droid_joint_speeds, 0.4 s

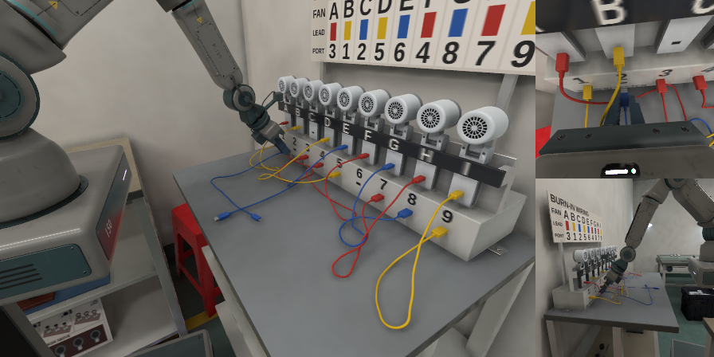R joints -44 52 -15 107 24 -12 4, 599 285 851, 58 10 -81, 16 -99 -1, 15. Torso joints 583. Camera 310 -468 1173, 26 85 -46, 94 -32 -7

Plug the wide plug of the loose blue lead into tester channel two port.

[0.04, 0.06, -0.01, -0.14, -0.01, 0.08, -0.01, 1.00, 0.000]
